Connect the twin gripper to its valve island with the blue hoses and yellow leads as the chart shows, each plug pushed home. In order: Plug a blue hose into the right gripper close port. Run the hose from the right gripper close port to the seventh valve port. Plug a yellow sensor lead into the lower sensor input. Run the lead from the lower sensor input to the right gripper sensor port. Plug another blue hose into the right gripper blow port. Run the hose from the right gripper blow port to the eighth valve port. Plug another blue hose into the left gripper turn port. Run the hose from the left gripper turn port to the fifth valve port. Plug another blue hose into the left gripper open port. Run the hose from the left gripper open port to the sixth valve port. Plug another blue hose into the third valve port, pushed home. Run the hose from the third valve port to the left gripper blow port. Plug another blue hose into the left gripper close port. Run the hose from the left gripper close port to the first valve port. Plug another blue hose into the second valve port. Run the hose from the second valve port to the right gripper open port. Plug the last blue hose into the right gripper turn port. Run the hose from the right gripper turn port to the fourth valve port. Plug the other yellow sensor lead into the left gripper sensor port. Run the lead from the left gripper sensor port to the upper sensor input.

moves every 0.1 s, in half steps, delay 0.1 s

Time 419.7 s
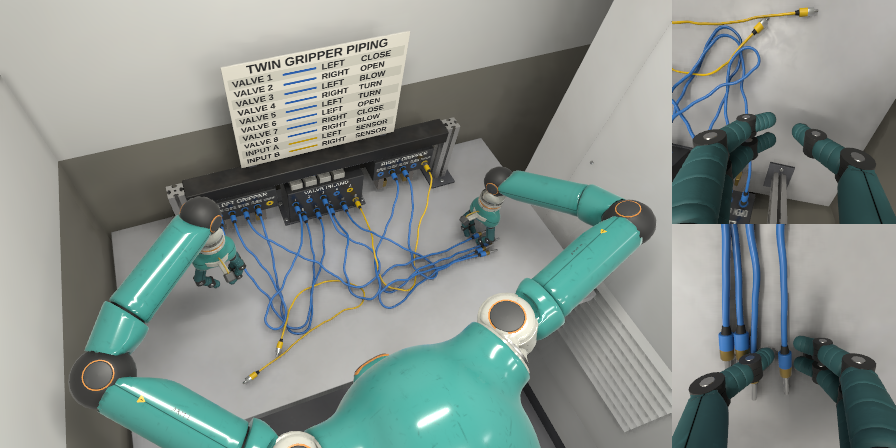C555 R603782437500600500448500585018t500482645i512517647m488517647e649694385 L442735374500600500415500447015t500517646i512484646m488485647e415688306

hold
hold
Rt500505500i500495500m500495500
hold
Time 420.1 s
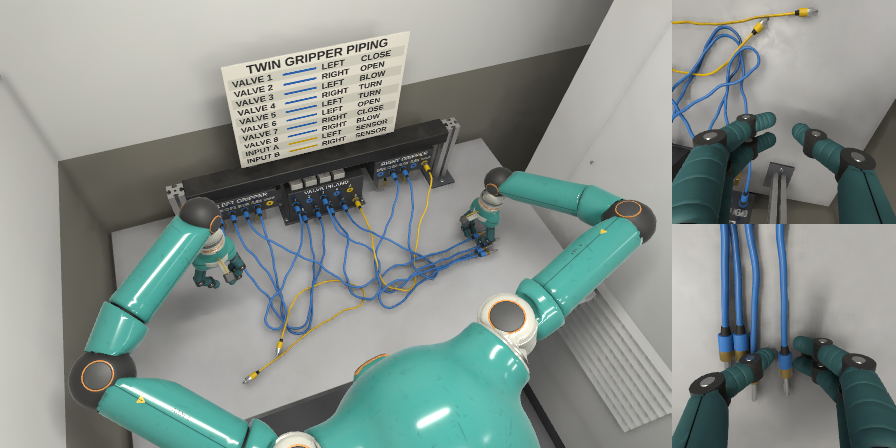C555 R603782438500600501448500585018t500482645i512517647m488517647e649694385 L442735374500600500415500447015t500517646i512484646m488485647e415688306

Rt500505500i500495500m500495500
Rt500505500i500495500m500495500
Rt500500499i500495500m500501500
Ri500495500
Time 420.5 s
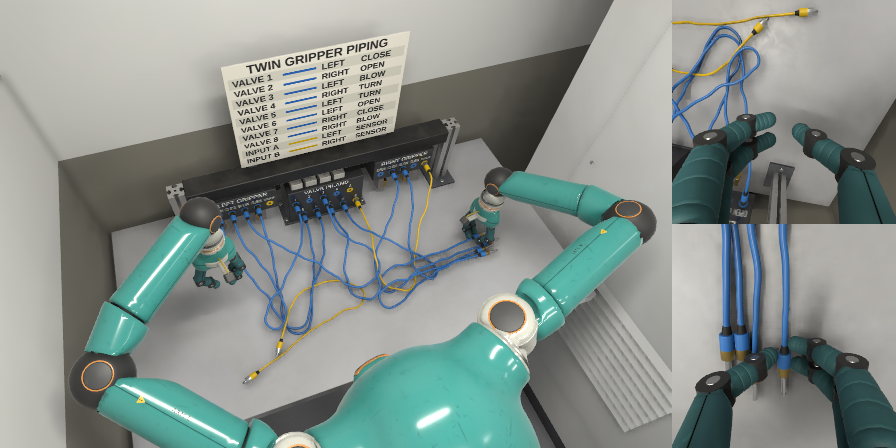C555 R603782437500600500448500585009t500486646i512511647m488513647e649694385 L442735374500600500415500447015t500517646i512484646m488485647e415688306

Rt500504499i500498499m500497499
Rt500509497i500496498m500493498
Rt500514495i500492496m500490496
Rt500514494i500491496m500489496
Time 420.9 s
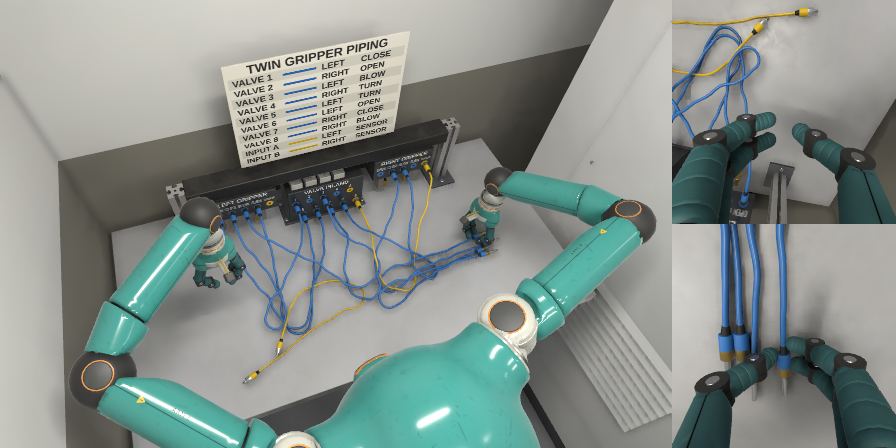C555 R603782437500600500448500585008t500486645i512510646m488513646e649694385 L442735374500600500415500447015t500517646i512484646m488485647e415688306

hold
Rt500515494i500490496m500488496
hold
R500504500i500489496
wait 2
R500480500
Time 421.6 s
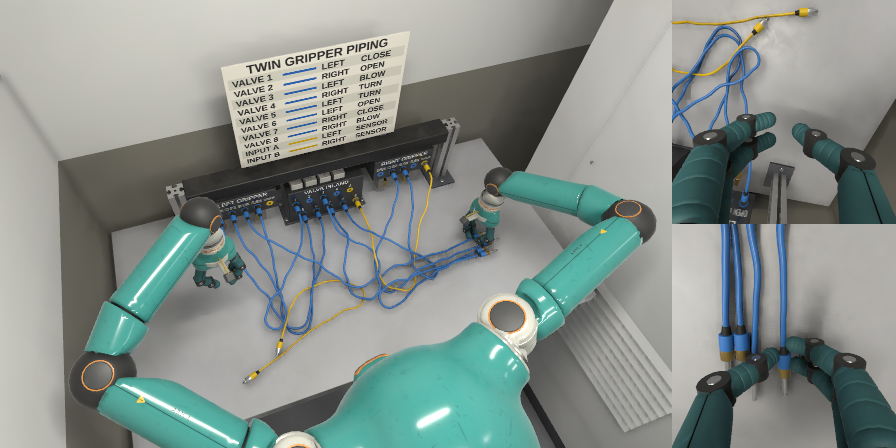C555 R603782437500600500448500585006t500487645i512510646m488512646e649694385 L442735374500600500415500447015t500517646i512484646m488485647e415688306

R497454500500500497500
R486428498510494483500
R470418496521486468500
R442430497525476465500
